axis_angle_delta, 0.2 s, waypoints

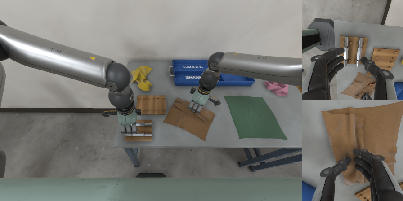R 524 -254 38, -6 3 -100, -82 56 7, 7, tips 0 -14 146, 23 11 147, 0 11 147, -23 12 147. L 390 92 120, 7 0 -100, 100 1 7, 43, tips 0 31 145, 23 -30 147, 0 -30 147, -23 -30 147. Base. Head 0 54. Camera 127 0 672, 58 0 -81, 0 -100 0

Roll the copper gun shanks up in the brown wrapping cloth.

right position: -0.2 0.0 -0.4; rotation: 0.74 0.11 -0.67 0.7; gripper: 0.9; thumb: 0.0 -0.1 0.0; index: 0.0 0.0 0.0; middle: 0.0 0.0 0.0; ring: 0.0 0.0 0.0
left position: 0.0 0.0 0.0; rotation: 0.03 -1.00 0.07 0.6; gripper: 4.3; thumb: 0.0 0.0 0.0; index: 0.0 0.0 0.0; middle: 0.0 0.0 0.0; ring: 0.0 0.0 0.0
base: 0.0 -0.1 0.0
head: -0.1 0.0
